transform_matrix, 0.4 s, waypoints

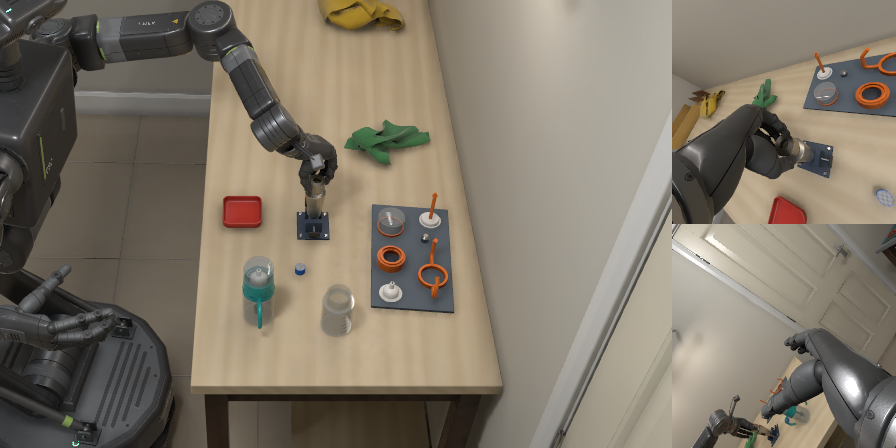R 295 -435 1181, 64 77 7, 77 -64 -3, 96, tips 15 -12 123, 21 106 124, 4 106 125, -13 107 122, -28 104 102. L 598 82 984, 1 0 -100, -64 -77 0, 27, tips 14 -26 124, 21 -69 126, 3 -68 125, -13 -61 122, -28 -63 109. Base. Camera 719 -1328 2356, -3 69 -73, 99 12 7
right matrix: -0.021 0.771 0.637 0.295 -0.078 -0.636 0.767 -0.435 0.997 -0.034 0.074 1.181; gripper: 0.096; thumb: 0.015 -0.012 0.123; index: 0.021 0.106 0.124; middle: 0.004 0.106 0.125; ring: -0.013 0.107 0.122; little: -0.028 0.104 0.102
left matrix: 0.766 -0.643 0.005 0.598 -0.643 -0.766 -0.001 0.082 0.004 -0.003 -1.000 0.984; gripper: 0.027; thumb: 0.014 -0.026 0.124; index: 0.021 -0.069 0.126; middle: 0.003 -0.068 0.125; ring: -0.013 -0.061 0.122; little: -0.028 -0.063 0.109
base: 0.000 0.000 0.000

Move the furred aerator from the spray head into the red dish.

right matrix: -0.020 0.771 0.637 0.295 -0.077 -0.636 0.768 -0.435 0.997 -0.034 0.073 1.180
left matrix: 0.886 -0.464 0.004 0.598 -0.464 -0.886 0.001 0.082 0.003 -0.002 -1.000 0.984; gripper: 0.012; thumb: 0.017 -0.050 0.117; index: 0.020 -0.053 0.122; middle: 0.004 -0.061 0.123
